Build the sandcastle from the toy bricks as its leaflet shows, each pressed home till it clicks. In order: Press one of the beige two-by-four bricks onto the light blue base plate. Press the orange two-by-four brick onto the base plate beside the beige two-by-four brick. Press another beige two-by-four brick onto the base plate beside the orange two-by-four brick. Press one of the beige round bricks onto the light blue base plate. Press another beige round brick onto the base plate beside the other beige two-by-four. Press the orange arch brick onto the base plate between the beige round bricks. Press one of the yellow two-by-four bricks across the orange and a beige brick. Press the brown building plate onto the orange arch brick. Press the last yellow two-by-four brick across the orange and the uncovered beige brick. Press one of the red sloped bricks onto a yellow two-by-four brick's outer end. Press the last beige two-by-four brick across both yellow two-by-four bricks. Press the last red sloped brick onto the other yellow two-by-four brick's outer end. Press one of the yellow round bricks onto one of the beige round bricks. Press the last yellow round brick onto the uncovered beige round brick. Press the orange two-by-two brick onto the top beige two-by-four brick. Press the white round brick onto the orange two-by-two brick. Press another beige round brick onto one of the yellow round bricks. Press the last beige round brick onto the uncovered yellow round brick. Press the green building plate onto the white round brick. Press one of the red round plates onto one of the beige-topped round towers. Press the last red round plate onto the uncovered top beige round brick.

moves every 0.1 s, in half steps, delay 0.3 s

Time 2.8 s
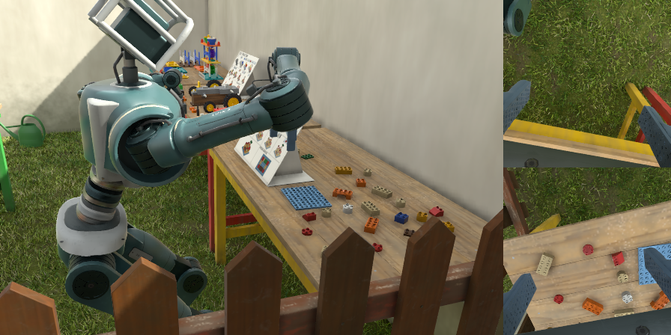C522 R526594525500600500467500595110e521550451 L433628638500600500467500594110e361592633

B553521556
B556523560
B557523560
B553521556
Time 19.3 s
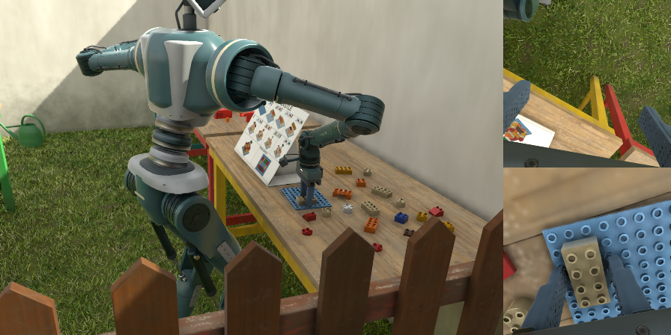C522 R553662574501600500475500597043e575570512 L427597672500600500437500578110e360561643

R533460473498540502500
R548474463500558502500
R555484456500568500500
R555492456500574500500
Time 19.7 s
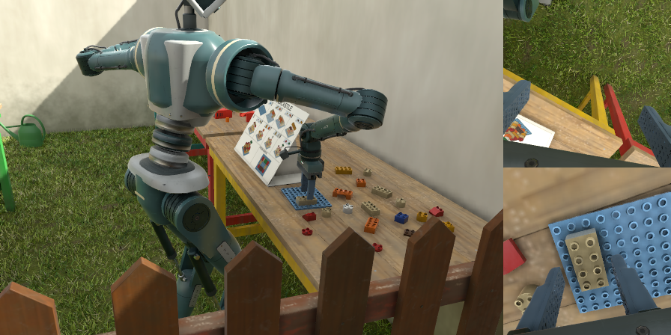C522 R554655573501600500481500598053e576566510 L427598672500600500437500578110e360561643

R553498458500578500500
R553502459500580500500
R549502459498578502500e488490464
R549502461498580502500e489490471
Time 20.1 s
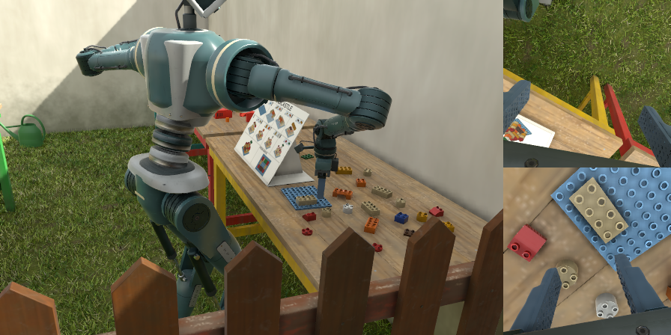C522 R564651564500600500527500596056e574563497 L427597672500600500437500578110e360561643

R548504463500580500500e489492473
R549506461500580500500
R551506459500578500500
R553508459500578500500
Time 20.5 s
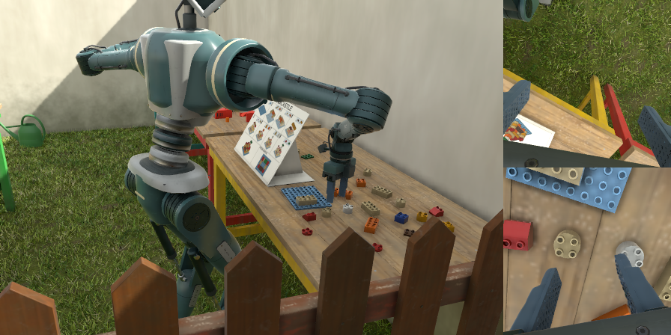C522 R575651555500600500576500565056e571561489 L427597672500600500437500578110e360561643

R553510459500576500500
R553512456498574500500
R553516458500568500500
R546524463500554500500
